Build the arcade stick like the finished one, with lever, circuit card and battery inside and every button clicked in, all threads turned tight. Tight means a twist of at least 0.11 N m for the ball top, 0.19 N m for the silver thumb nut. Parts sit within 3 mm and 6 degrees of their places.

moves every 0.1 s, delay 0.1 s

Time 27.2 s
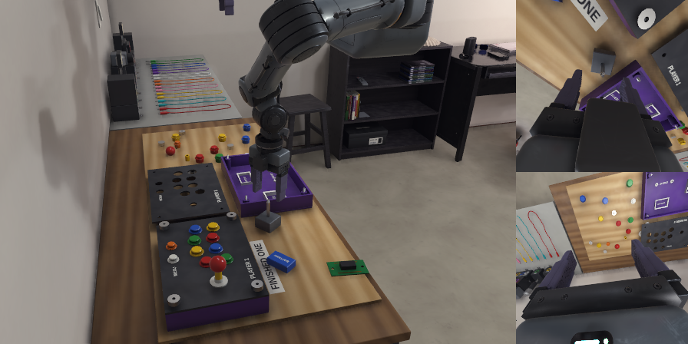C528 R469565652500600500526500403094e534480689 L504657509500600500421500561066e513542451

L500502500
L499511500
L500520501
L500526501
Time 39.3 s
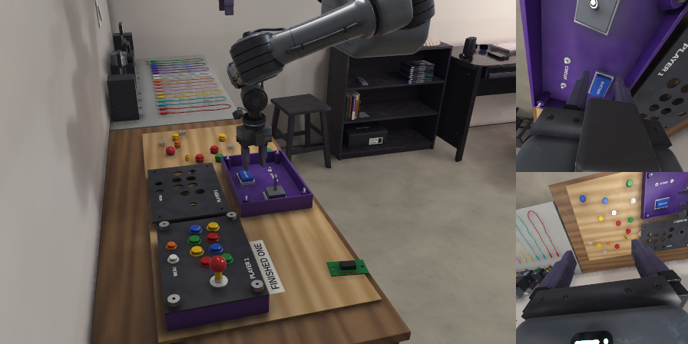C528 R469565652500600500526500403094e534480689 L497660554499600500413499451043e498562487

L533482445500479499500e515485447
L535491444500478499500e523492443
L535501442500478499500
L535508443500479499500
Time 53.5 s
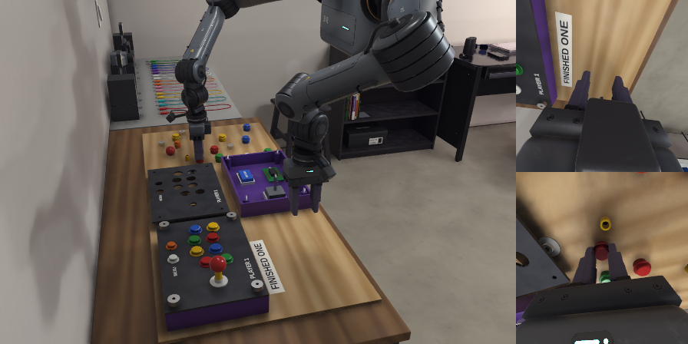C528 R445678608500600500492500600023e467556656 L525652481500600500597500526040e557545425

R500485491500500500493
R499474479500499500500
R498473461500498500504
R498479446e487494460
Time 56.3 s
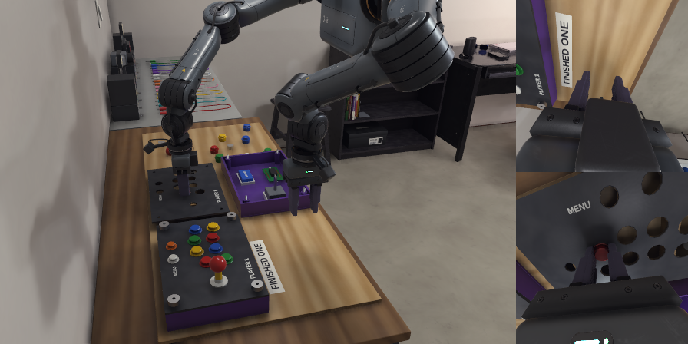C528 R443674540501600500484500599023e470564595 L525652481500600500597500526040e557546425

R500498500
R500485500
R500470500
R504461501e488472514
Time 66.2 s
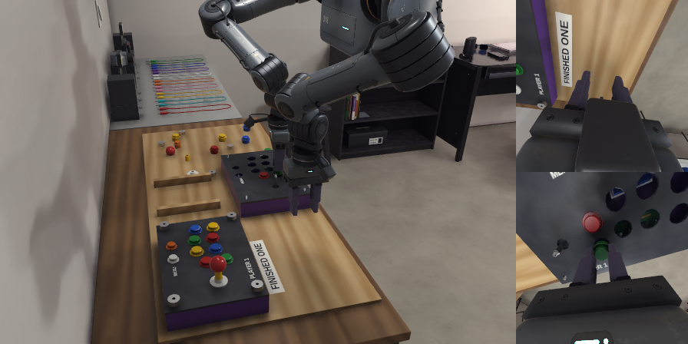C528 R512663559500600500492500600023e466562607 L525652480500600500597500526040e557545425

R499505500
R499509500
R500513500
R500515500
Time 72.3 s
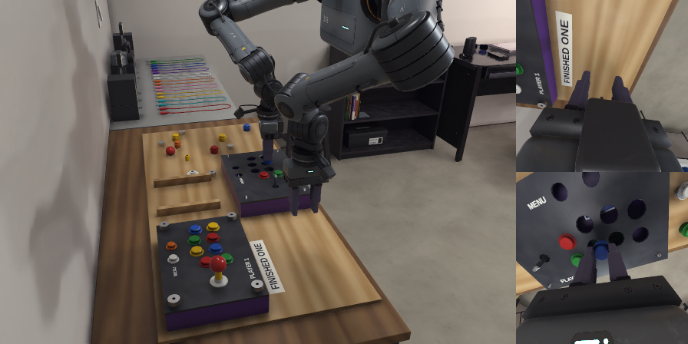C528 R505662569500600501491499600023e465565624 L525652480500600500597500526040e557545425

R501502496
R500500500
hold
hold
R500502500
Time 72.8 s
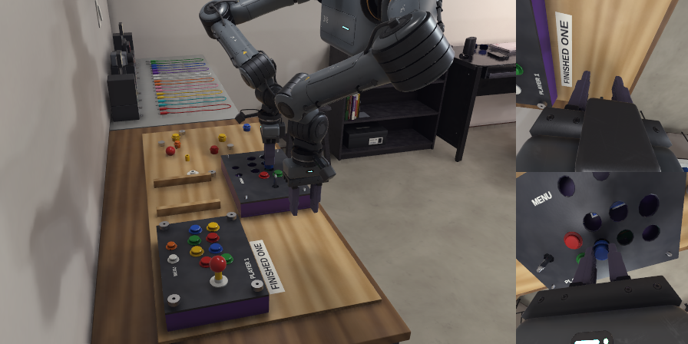C528 R505663568500600500491500600023e465566623 L525652480500600500597500526040e557545425

R500505500
R500509500
R500513501
R500515500
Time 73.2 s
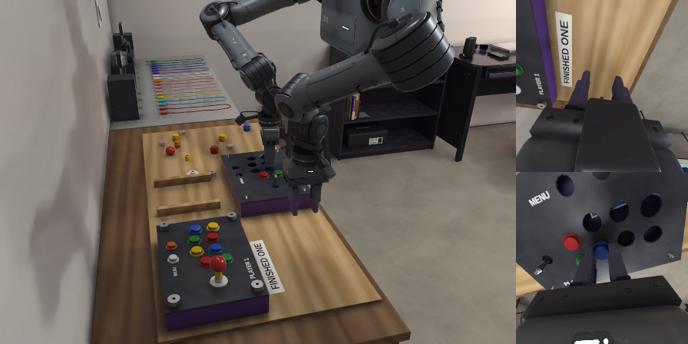C528 R505666568500600500491500600023e466568623 L525652480500600500597500526040e557545425

R500515500
R500511500
R500511500
hold
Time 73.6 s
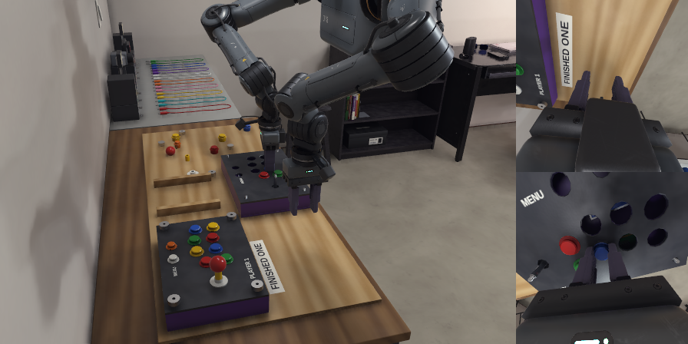C528 R505668568500600500491500600023e466569623 L525652481500600500597500526040e557545425

hold
R500506500
R500501500500500500510
R500500500500500500509
hold
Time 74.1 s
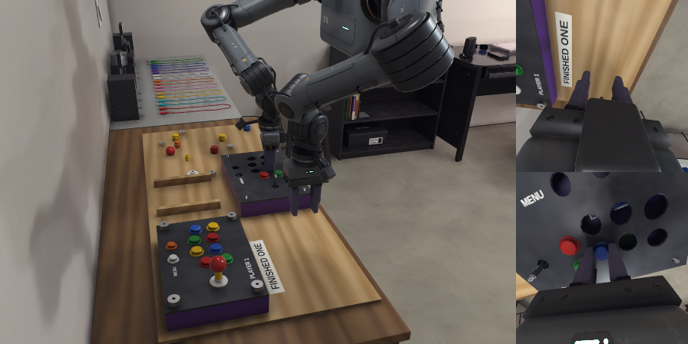C528 R505668568500600500491500600023e466569623 L525652480500600500597500526040e557546425

hold
hold
hold
R500497501
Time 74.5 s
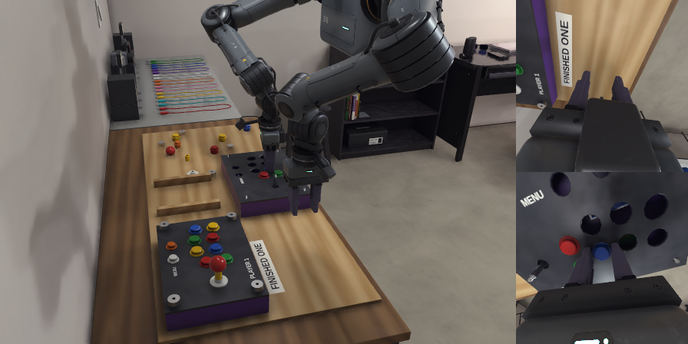C528 R505668568500600500491500600032e466569623 L525652480500600500597500526040e557545425

R499484503
R495473508
R485480527500502500500
R476494546500503500500
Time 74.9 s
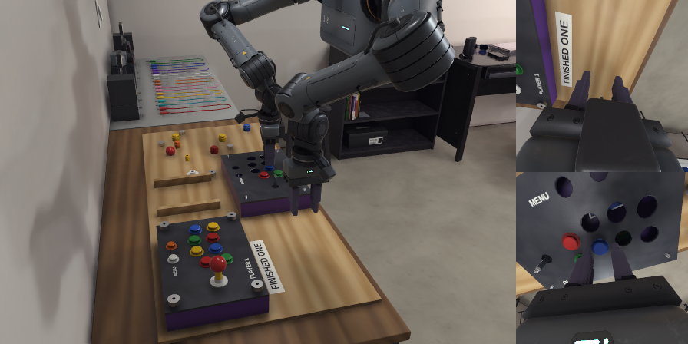C528 R503661571500600500491500600032e464563630 L525652480500600500597500526040e557545425

R472503557500503500500e506484567
R471506558500504500504
R470507557500504500500
R470508558500503500500
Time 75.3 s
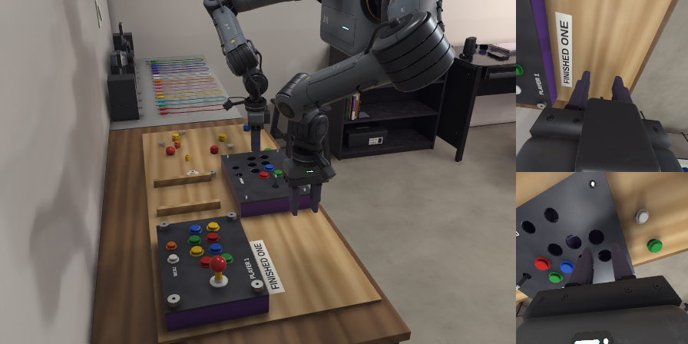C528 R491662596500600500497500600032e469557661 L525652480500600500597500526040e557545425

R470508559500503500500
R470507559500504500500e531484549
R470507558500504500500
R470507557500503500500
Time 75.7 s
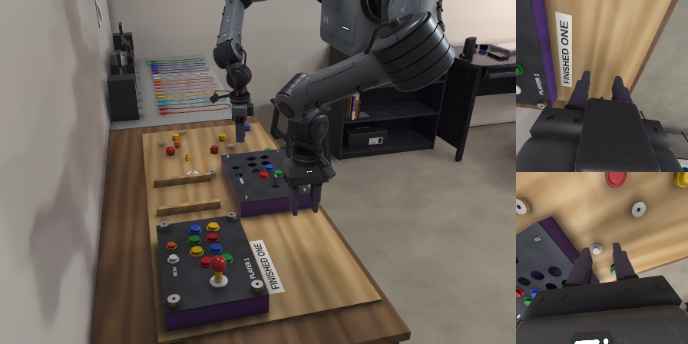C528 R477665622500600500503500600036e483550684 L525652481500600500597500526040e557545425

R470508558500503500500
R471507555500504500500
R477506545
R483504533500502501500
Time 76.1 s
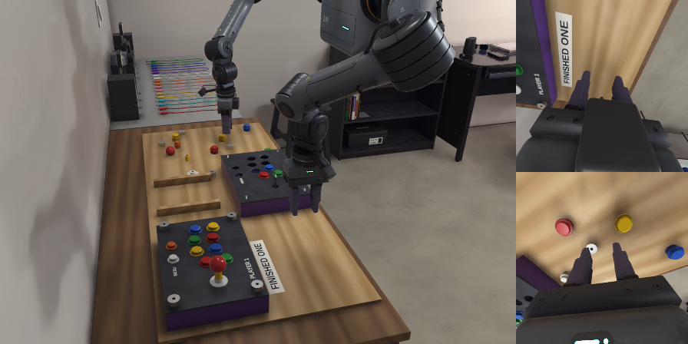C528 R465668646501600500508500600036e494548694 L525652481500600500597500526040e557545425

R491502517
R497501505
R499500499
hold
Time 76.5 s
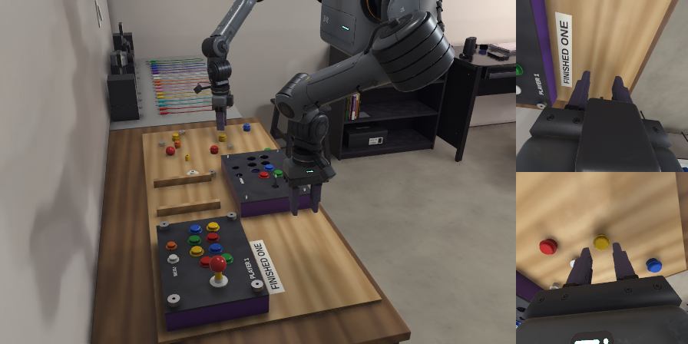C528 R461669653500600500509500600036e495548695 L525652480500600500597500526040e557545425

R500502500
R500510499
R501518499
R501520500
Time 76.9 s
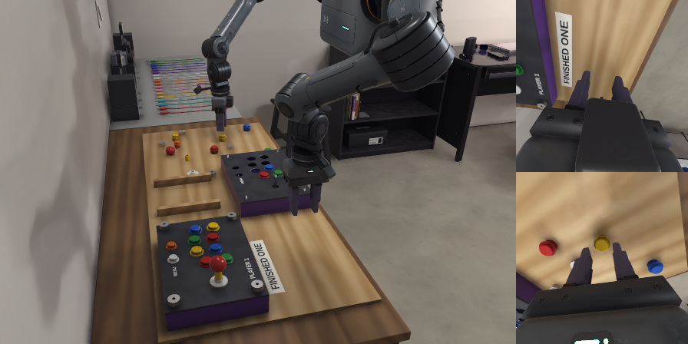C528 R461672653500600500509500600036e493549693 L525652481500600500597500526040e557545425

R500516501500500500481
R500509500
hold
hold
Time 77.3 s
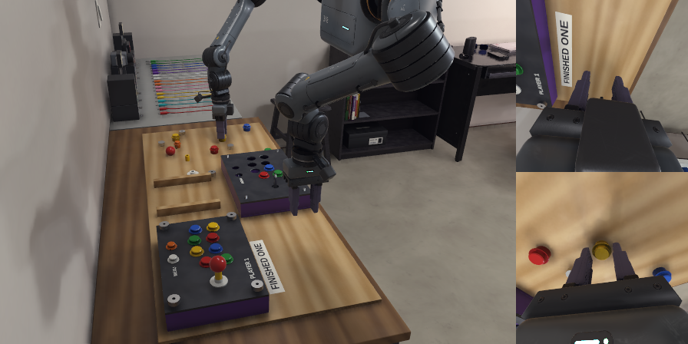C528 R461678653500600500509500600028e492552692 L525652480500600500597500526040e557545425

hold
hold
R500497498500500500493
R503486491
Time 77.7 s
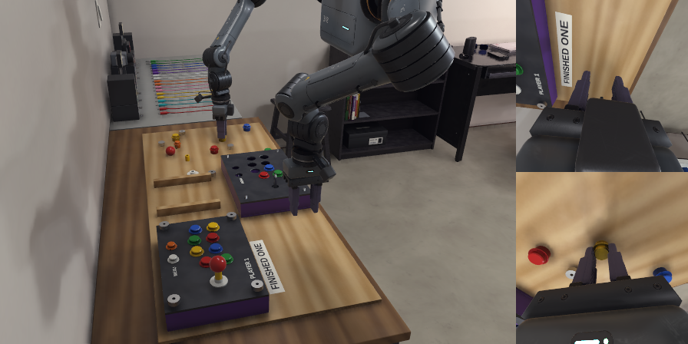C528 R462677652500600500509500600023e492551692 L525652480500600500597500526040e557545425

R507476481
R514476464
R519482449
R522488441
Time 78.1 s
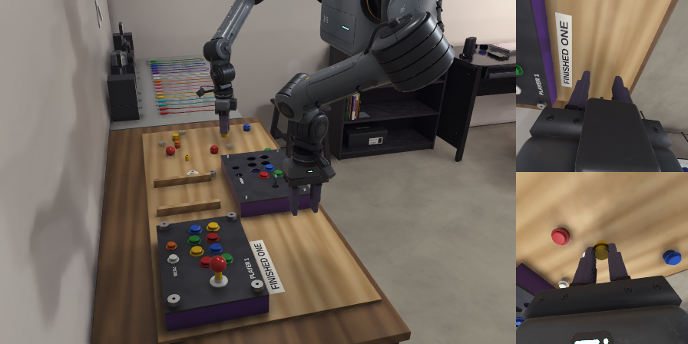C528 R467668637499600500509500600023e490550690 L525652481500600500597500526040e557545425

R523491440
R522492440e467509461
R522492440e467510454
R522492441
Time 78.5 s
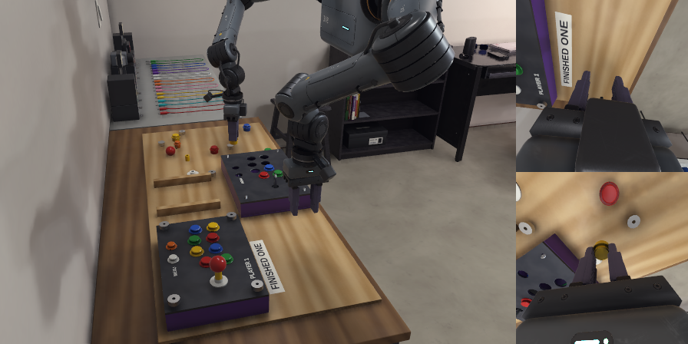C528 R477664611499600500509500600023e476555674 L525652480500600500597500526040e557545425

R523493441
R523492440
R522492441e480509435
R522493441e485508433
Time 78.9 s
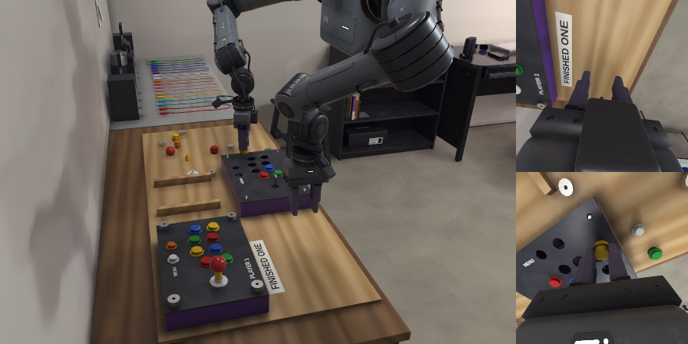C528 R487660584500600500509500600023e466560648 L525652480500600500597500526040e557545425

R521496445e491505434
R516505460e496501448
R509513477e500503469
R503510491
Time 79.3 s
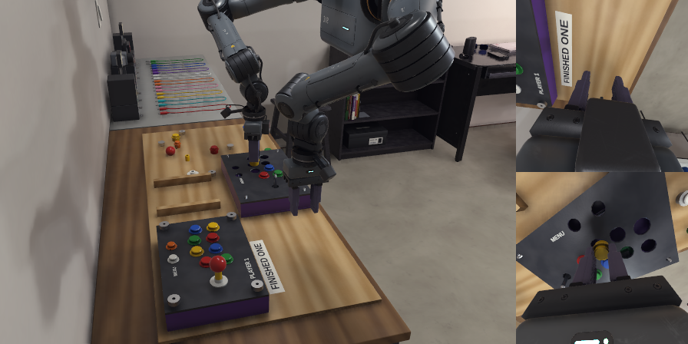C528 R494662566500600500509500600023e463562625 L525652480500600500597500526040e557546425

R501504498
hold
hold
R500502500
R500505500
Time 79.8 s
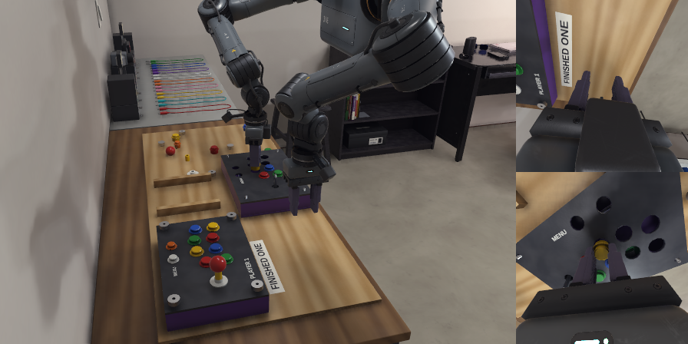C528 R494663565500600500509500600023e464563625 L525652480500600500597500526040e557546425

R500509500
R500513500
R500515500
R500515500
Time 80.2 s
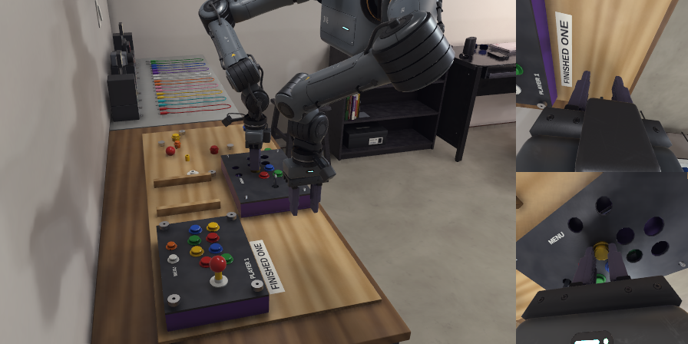C528 R494668565500600500509500600024e465566624 L525652480500600500597500526040e557545425

R500512501
hold
hold
R500505501
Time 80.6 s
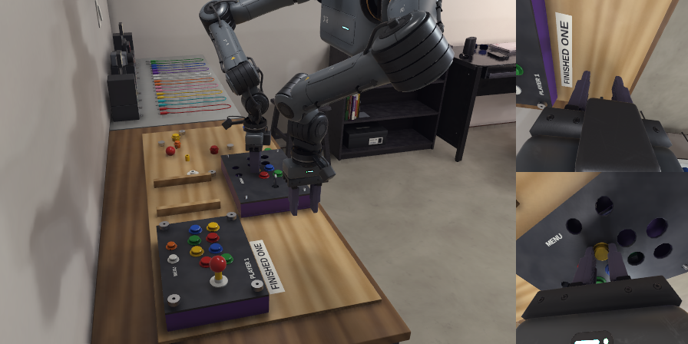C528 R494668565500600500509500600023e465566624 L525652481500600500597500526040e557546425

R500501501500500500510
R500500501501500500509
hold
R500500501500500500500
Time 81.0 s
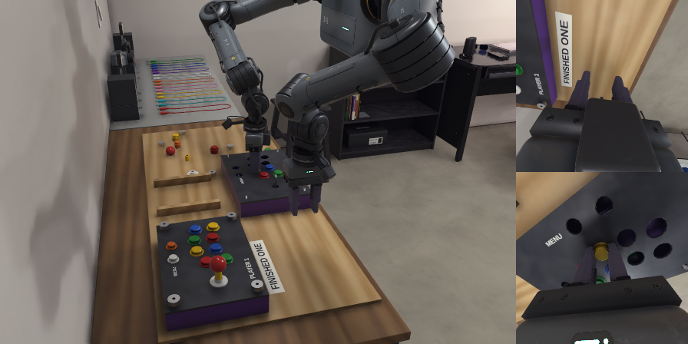C528 R494668565500600500509500600023e465566624 L525652480500600500597500526040e557546425

hold
R500500500
R500497500
R499485501
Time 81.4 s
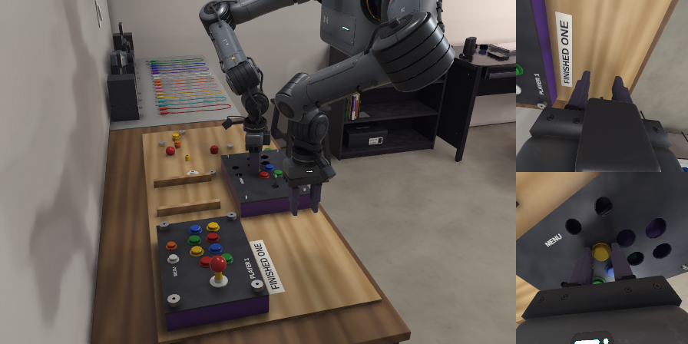C528 R495668566500600500509500600032e465566624 L525652480500600500597500526040e557546425

R496475505500501500500
R486479520500505500500
R477491537500509500500
R471500548500512500500e504488555
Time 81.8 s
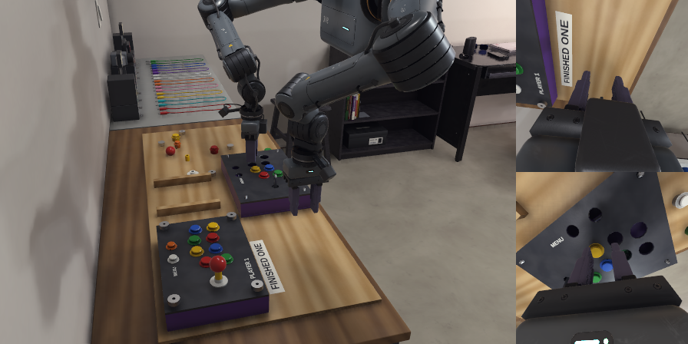C528 R489660574500600500516500599032e463560636 L525652480500600500597500526040e557546425

R469504550500513500500e508487556
R468506550500513500500
R468507550500512500504
R469509551500512500500
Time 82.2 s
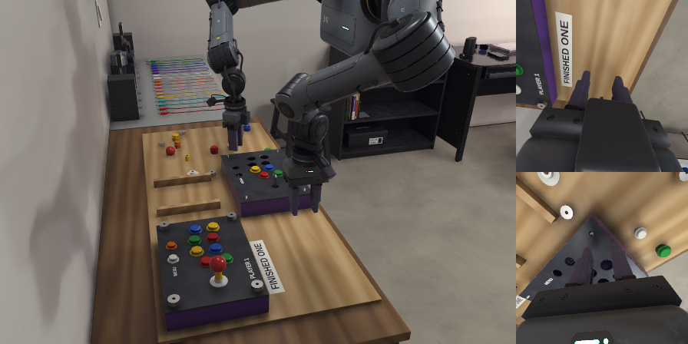C528 R475662597500600500535500594032e469555660 L525652481500600500597500526040e557545425

R468511550500513500500
R469512549500513500500
R470512546500511500500e516495526
R476510538500509500500e511495517
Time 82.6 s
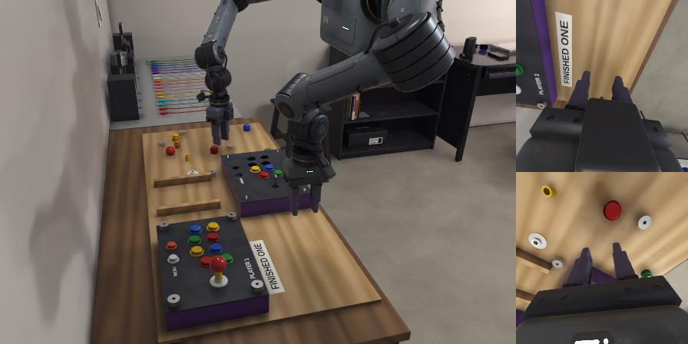C528 R461667618501600500552500585036e477553675 L525652481500600500597500526040e557545425

R483506527500507500500
R491503514
hold
hold
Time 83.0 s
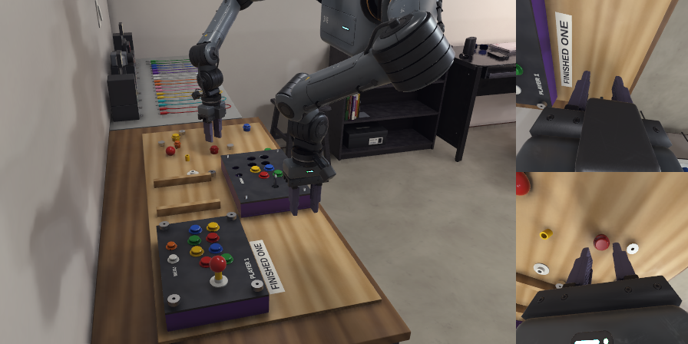C528 R456669626501600500557500582036e479552679 L525652480500600500597500526040e557545425

hold
R501510500
R501520500
R501521500
